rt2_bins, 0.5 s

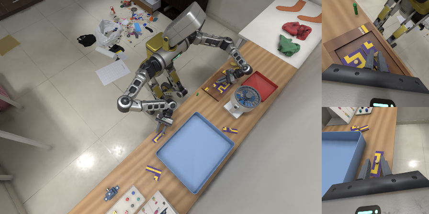R 375 -443 61, 26 -76 -60, -95 -32 0, 28. L 425 180 51, -50 -47 -72, -68 73 0, 11. Base. Camera 567 -647 1090, -28 30 -91, 72 69 1

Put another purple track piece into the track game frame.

0 131 117 105 128 128 128 189 128 128 122 128 128 128 255 128 128 128
